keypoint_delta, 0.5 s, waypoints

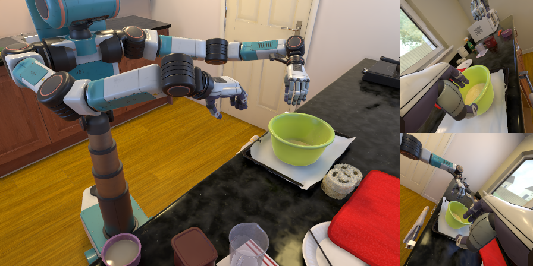R 76 367 677, 25 93 25, 77 -35 54, 41, tips 15 19 122, 21 76 123, 4 76 123, -12 76 119, -27 78 107. L 337 475 949, -10 95 -31, 5 31 95, 51, tips 15 -15 122, 21 -81 123, 4 -80 123, -12 -81 119, -28 -85 105. Camera 640, 0 55 83, 100 -1 0

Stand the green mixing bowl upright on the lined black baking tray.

R500500500496501497503498502t500501499i499500500r500500500l500502500 L503469537499498496499501504t500500500i500500500m500500500r500500500l500503501
